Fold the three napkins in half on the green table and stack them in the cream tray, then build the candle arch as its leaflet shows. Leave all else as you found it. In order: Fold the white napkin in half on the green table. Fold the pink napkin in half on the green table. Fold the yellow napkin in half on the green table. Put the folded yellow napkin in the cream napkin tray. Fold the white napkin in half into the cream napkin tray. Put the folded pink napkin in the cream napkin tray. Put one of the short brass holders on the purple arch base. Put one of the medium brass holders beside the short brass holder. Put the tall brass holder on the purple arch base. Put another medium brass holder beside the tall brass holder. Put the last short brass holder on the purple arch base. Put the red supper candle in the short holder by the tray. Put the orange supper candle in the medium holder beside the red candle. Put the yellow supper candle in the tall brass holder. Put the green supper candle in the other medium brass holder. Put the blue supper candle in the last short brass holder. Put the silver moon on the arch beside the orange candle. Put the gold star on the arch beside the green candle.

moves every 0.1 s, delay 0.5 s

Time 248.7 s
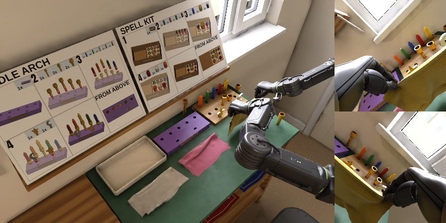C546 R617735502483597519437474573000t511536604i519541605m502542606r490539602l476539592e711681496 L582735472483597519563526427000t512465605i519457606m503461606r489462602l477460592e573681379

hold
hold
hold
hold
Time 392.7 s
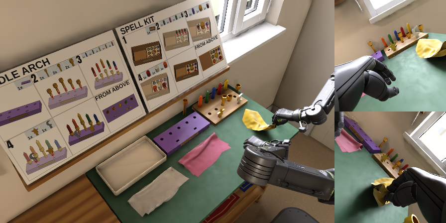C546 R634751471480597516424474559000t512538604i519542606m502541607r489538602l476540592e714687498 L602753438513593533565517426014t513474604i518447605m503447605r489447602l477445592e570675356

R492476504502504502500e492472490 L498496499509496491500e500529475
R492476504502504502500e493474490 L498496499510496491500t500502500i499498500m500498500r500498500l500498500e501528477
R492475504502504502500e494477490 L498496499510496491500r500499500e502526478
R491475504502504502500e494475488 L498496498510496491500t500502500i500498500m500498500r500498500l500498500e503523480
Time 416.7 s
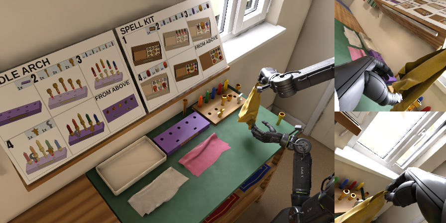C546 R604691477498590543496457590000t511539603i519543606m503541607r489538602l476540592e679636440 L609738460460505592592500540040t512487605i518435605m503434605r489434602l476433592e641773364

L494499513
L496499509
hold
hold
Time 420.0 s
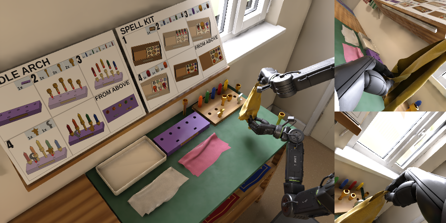C546 R604691477498590543496457590000t511539603i519543606m503541607r489538602l476540592e679636440 L605738469457504590590500543000t512455599i518452605m503453604r489457602l477455592e636770374

hold
hold
hold
hold
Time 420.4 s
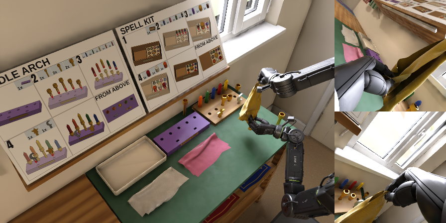C546 R604691477498590543496457590000t511539603i519543606m503541607r489538602l476540592e679636440 L605738469457504590590500543000t513455599i519453605m504453604r489457602l476456592e636770374

hold
hold
R503499501500498500500 L498498498498504501500e499502494
R505499503499496500500e508498510 L496497496496508501500
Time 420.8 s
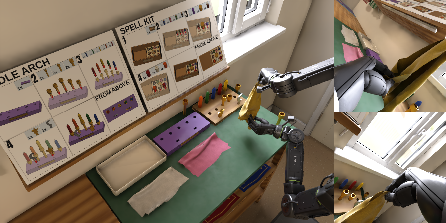C546 R604691477498590543496457590000t511539603i519543606m503541607r489538602l476540592e679636440 L605738469457504590590500543000t513455599i519453605m504453604r489457602l476456592e636770374

R507499504499494500500e511497515 L494495495495512502500
R508499505499494500500e512498518 L494495495495513502500
R508500505499494499500e512498518 L494494495495513502500
R508500505499494499500e512499519 L494494495494513502500i497522489
R508500506499493499500e513500519 L494494495494513502500
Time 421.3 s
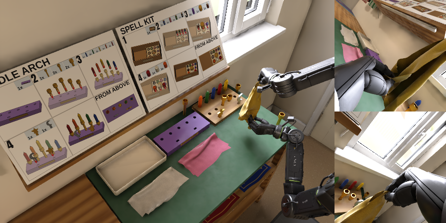C546 R605691477497591542495457590000t511539603i519543606m503541607r489538602l476540592e679636440 L604738469458504591591501542000t513455599i519453605m504453604r489457602l476456592e636770374

R508500506499493500500e513500519 L494494495494513502500
R507500505499493500500e513500516 L493493496494513502500r500501500
R507500505499494500500 L494493496494514502500
R507501505499493500500 L493493496494514502500
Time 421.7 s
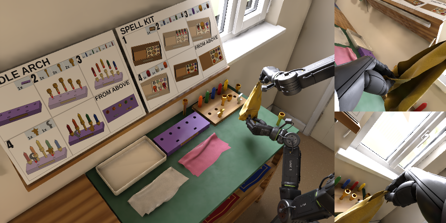C546 R607691479495591541487459590000t511539603i519543606m503541607r489538602l476540592e684635447 L602736468474510596596505526000t513455599i519453605m504453604r489457602l476456592e629770367

R508501505499493500500 L493493495494514503500
R508501505499493500500 L493492496494514503500
R508501505499493500500 L494492496494514502500
R508501505499493500500 L494491497494515502500
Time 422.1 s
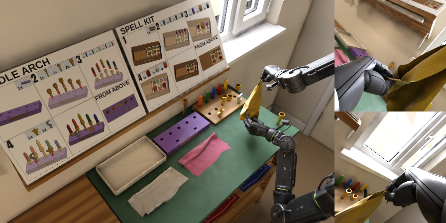C546 R609691481492592540480460589000t511539603i519543606m503541607r489538602l476540592e689635452 L600735467488517598599509510000t512455599i518453605m504453604r489458602l476456592e620769363

R508502505499493499500 L494491496494515502500
R508502505499493499500 L493491497493515503500
R508502505499493499500e514504516 L494491497493515503500
R508502505499492500500e515506520 L494491497493515503500
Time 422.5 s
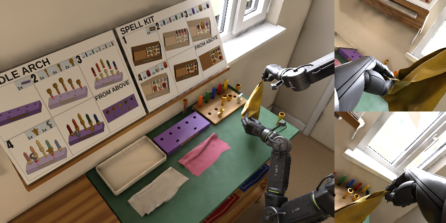C546 R611692483489592538473461588000t511539603i519543606m502541607r489538602l476540592e693634456 L598733465504524597599511494000t512455599i518453605m504453604r489458602l476456592e610765358

R508503506499492500500e515508521 L494490497493515502500
R507503506499492500500e515507518 L494490498493516502500
R507503505499492500500 L494490498493515503500
R507503504499492500500 L494489497492512504500
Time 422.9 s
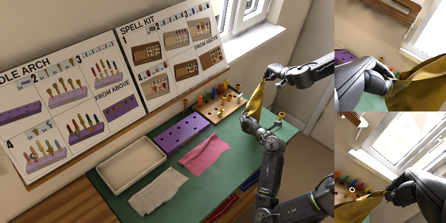C546 R613693484487592536465462586000t511539603i519543606m502541607r489538602l476540592e698634459 L596730464519531593596513476000t512455599i518453605m504453604r489458602l476456592e598758354

R507503504499492499500 L495489497491509507500
R508503505499493499500 L496488497490506509500e479471502
R508504505499492499500e514509516 L497489498490503511500e482474506
R507504505499492500500e515512519 L497488499490502512500
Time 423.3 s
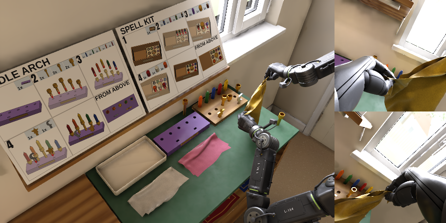C546 R615694486484593533457463583000t511540603i519542606m502541607r489538602l476540592e703636465 L595728464534539586590512458000t512455599i518453605m504453604r489458602l476456592e587748350

R507504504499492500500i496475486e514514520 L497488499489501513500
R507504504498493500500 L498488499489501513500
R507504504498493500500 L498488499489501513500
R506504504499493500500 L499488499489501513500
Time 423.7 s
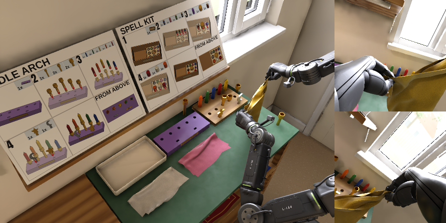C546 R617695488482593531450464579000t511540603i519542606m502541607r489538602l476540592e708637469 L593724463537551578585515450000t512455599i518453605m504453604r489458602l476456592e580739350

R505504503499494500500 L498488499490501513500
R505505503 L499488499490501513500e491478514
R505505503500498500500 L499488499490501512500e489472511
R505504503 L499488500490501512500e488467510
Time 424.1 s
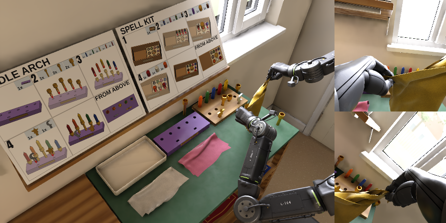C546 R619697489480594528443466575000t511540603i519543606m502541607r489538602l476540592e713641475 L591721462529565570582521447000t512455599i518453605m504453604r489458602l476456592e576732354

R505504503 L499488500490500512500e490465512
R505505502 L499489500490500512500e491467510
R505505502 L499488500490501512500e493466511
R504505502 L499489500490501511500e494468509
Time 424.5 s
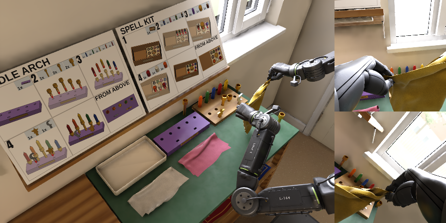C546 R620698490478594526439466572000t511540603i519543606m502541607r489538602l476540592e716643477 L590718462521575563578526443000t512455599i518453605m504453604r489458602l476456592e574727358

R504505502 L499488500490501511500e496467511
R504505501 L500489500490501511500e497463510
R504505501e502508508 L501489501490501511500e498458508
R504505501e502511510 L501489501491501511500e499454507
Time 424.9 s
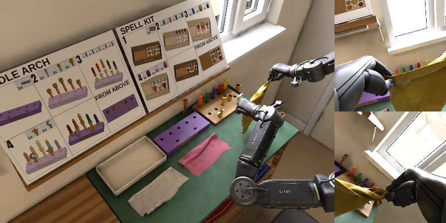C546 R622700491478594526439466572000t511540603i519543606m502541607r489538602l476540592e717644478 L589715462509585553574530440000t512455599i518453605m504453604r489458602l476456592e569713362

R504505501e502512511 L501489501491500511500e502454507
R503505501 L500489501491500511500e504456508
R503505501 L500488500491500511500e506458508
R502505501 L500489500491501511500e508460508
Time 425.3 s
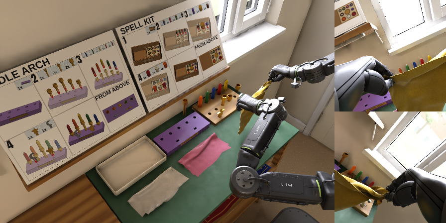C546 R622702492478594526439466572000t511540603i519543606m502541607r489538602l476540592e718645479 L588712462499590544570532436000t512455599i518453605m504453604r489458602l476456592e568705364

R502505500 L501489500491501510500e509463508
R502503500 Le507475506
L501495500497500504500
hold
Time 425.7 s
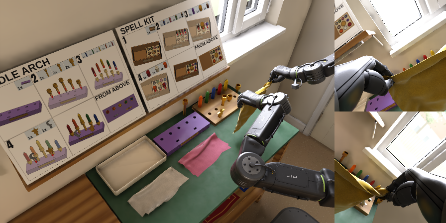C546 R623704493478594526439466572000t511540603i519543606m502541607r489538602l476540592e718648482 L588708462487593533565534432000t512454599i518453605m504453604r489458602l476456592e569687367

hold
hold
hold
hold
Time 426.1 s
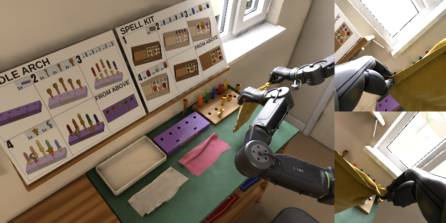C546 R624706493478594526439466572000t511540603i519543606m502541607r489538602l476540592e719649482 L588706462478594526561534429000t512454599i518453605m504453604r489458602l476456592e571677369

hold
hold
hold
hold
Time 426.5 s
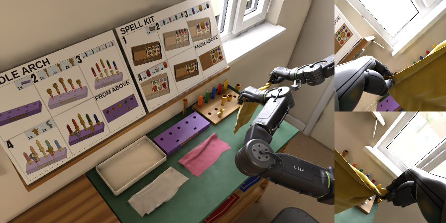C546 R624706493478594526439466572000t511540603i519543606m502541607r489538602l476540592e719649482 L588706462478594526561534429000t512454599i518453605m504453604r489458602l476456592e571677369

hold
hold
hold
hold
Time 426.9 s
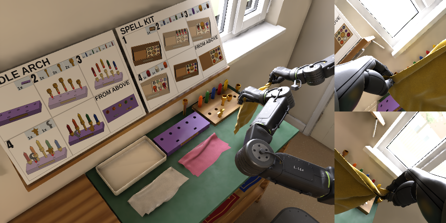C546 R624706493478594526439466572000t511540603i519543606m502541607r489538602l476540592e719649482 L588706462478594526561534429000t512454599i518453605m504453604r489458602l476456592e571677369

hold
Rt508535475
hold
hold
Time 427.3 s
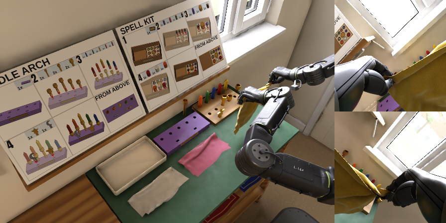C546 R624706493478594526439466572000t511540603i519543606m502541607r489538602l476540592e719649482 L588706462478594526561534429000t512454599i518453605m504453604r489458602l476456592e571677369

R496499504501500501500 L496501505t506476483e502495502
R491501509 L491502510501500501500t503491496i499507497m499500500r500499500e503492503
R487503514502500502500 L487502514502500502500t502492496i499511495m499504498e505487504
R486504516502500502500 L486502516t505479486i498520490m500509496e505487505
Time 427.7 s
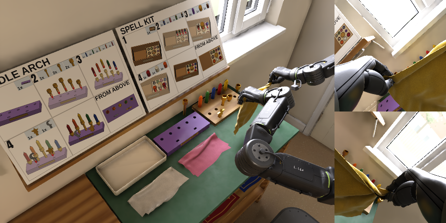C546 R624706493478594526439466572000t511540603i519543606m502541607r489538602l476540592e719649482 L588706462478594526561534429000t512454599i518453605m504453604r489458602l476456592e571677369

R485503516503499503500 L486502516503500502500t506475481i497523488m501511494e506487506
R485503516503499503500 L486502516503500502500m501511495e506489508
R485503517503500503500 L486503516503500503500t506476482e505493509
R485504517503500503500 L486504516503500503500e502502510
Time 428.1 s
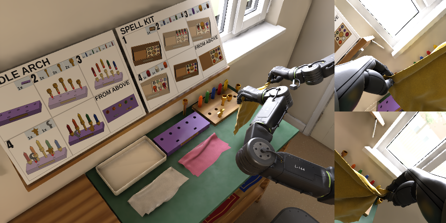C546 R621706496478594527439465571000t511541603i519543606m502542607r489538602l476540592e717650483 L585706465477594527561535429000t512454599i519452605m503452605r489458602l476456592e572674370

R486506516 L486506516e501506511
R486509515502500502500e488517509 L486509515503500502500r500501500
R487513513502500502500e488523512 L488513513
R489516511502500502500 L490517510502500502500
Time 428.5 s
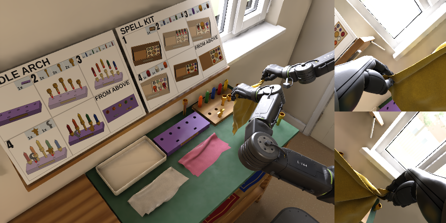C546 R616707501475592530440461570000t511541603i519543606m502541607r489538602l476540592e713652484 L580707471475592529560539430000t513454599i519452605m504452605r489457602l476456592e574670372

R493520506 L493519506
R497521501 L497521501
R502522495500499501500 L502522494500500500500
R506522490499498500500 L507523489499500499500
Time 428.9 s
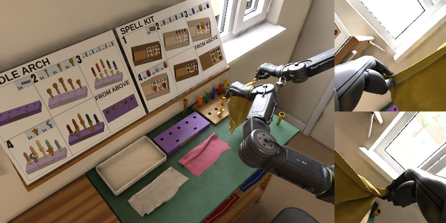C546 R611710507473591532441458569000t511540603i519543606m502541607r489538602l476540592e709657486 L575710476473591532559542431000t513454599i519452605m504452605r489458602l476456592e574673375

R510523487 L510523486
R512523484499498499500 L512523484498500498500e497508496
R513524483498499498500 L513523483e497507495
R514524482498499498500e500507503 L514524482498500498500
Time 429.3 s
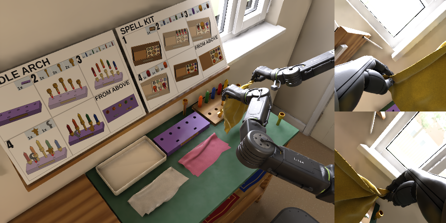C546 R609716509472590533441457568000t511541603i519543606m502541607r489538602l476540592e707661488 L573716478472590532559543431000t513454599i519452605m504452605r489458602l476456592e573676376

R514524481498498498500e500507503 L514524481498500498500
R515524481498498498500e500508503 L514524481
R515524481498498498500e501509504 L515523480498500499500
R515524481498498498500 L515523481498500498500
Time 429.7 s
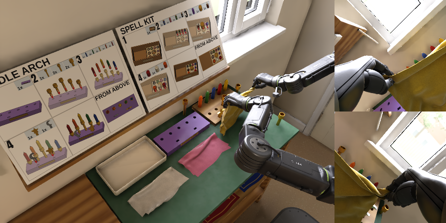C546 R612725504472591531439458568000t511541603i519543606m502542607r489538602l476540592e708666491 L577725473474591531559541431000t513454599i519452605m504452605r489458602l476456592e572680374

R515523481498497498500 L515523481498500498500
R515523480 L514523481498500498500
R514522481498498499500 L515523481498500499500
R514522481498498498500e498510503 L515522481497500499500
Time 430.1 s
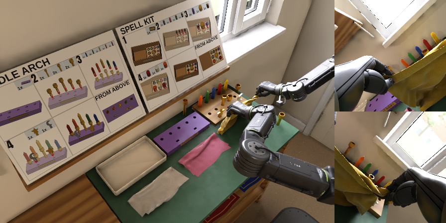C546 R616732498473592529437461567000t510541603i519543606m502542607r489538602l476540592e708667492 L581733467475592530560539430000t513454599i519452605m504452605r489458602l476456592e571682373

R514522482498497498500e499508503 L515522481
R515522482498497498500 L514521482498500498500
R515521483498497498500 L514521483498500498500e499508500
R514521483 L514521483498500498500
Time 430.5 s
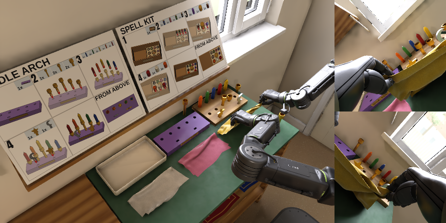C546 R622741491474593526435464566000t510541603i519543606m502542607r489538602l476540592e709672493 L586741460477593528561536429000t513454599i519452605m504452605r489458602l476456592e570687371

R514521484498498498500 L514520484498500498500
R514520484498498498500 L514520484498500498500
R514519484498497498500 L513518485498500498500
R513517485498497498500e497509501 L514517484498500499500e501509503
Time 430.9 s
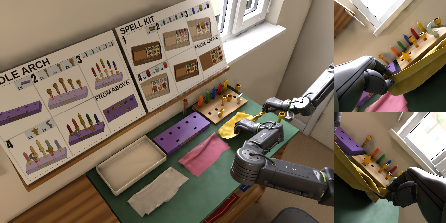C546 R626749485476594523432466565000t510541603i519543606m502542608r489538602l476540592e708675494 L591749454479594525561533428000t513454599i519452605m504452605r489458602l476456592e569691370

R513516484 L514516485498500499500t506476481e502499508
R513515485 L514516484498500499500e504488514
R514514484499500499500 L513514485e506479519
R514513485499500498500 L513513485498500499500e509476523
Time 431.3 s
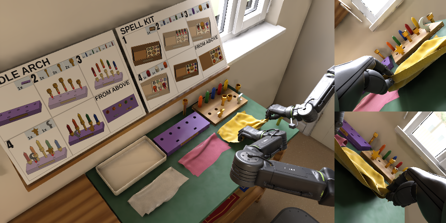C546 R631756480477595520430469564000t510541603i519543606m502542608r489538602l476540592e708680495 L595756449481595523562530428000t513454599i519452605m504452605r489458602l476456592e569694371

R514513485 L514512485e511473527
R513513485499500498500 L513512484498499499500e514475529
R513512485 L513512484e516473532
R512511485499500499500 L512511486498499499500e519477532
